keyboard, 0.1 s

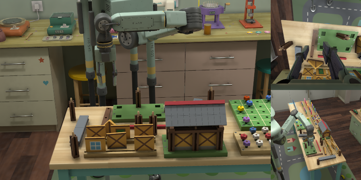R -137 670 1589, 1 100 0, 100 -1 7, 44. Base. Camera 831, -1 41 91, 100 3 0

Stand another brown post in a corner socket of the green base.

> a23 r1 s6 q1
